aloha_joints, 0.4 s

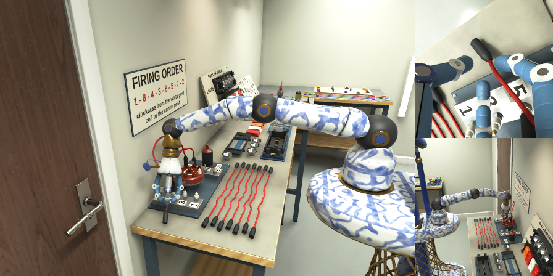R joints -5 73 8 38 18 69 63, 691 186 70, -5 41 -91, 45 -81 -39, 30, tips 0 -23 146, 20 11 146, -20 11 146. Torso joints 579. Base. Camera 271 894 623, 32 -87 -37, -94 -34 -3
[-0.084, 1.280, 0.135, 0.664, 0.320, 1.211, 1.104, 0.21, 0.000, -0.023, 0.146, 0.020, 0.011, 0.146, -0.020, 0.011, 0.146, 0.579, 0.000, 0.000, 0.000]

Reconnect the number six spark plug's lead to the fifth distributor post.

[-0.116, 1.360, 0.133, 0.619, 0.321, 1.165, 1.116, 0.21, 0.000, -0.022, 0.146, 0.020, 0.011, 0.146, -0.020, 0.011, 0.146, 0.579, 0.000, 0.000, 0.000]
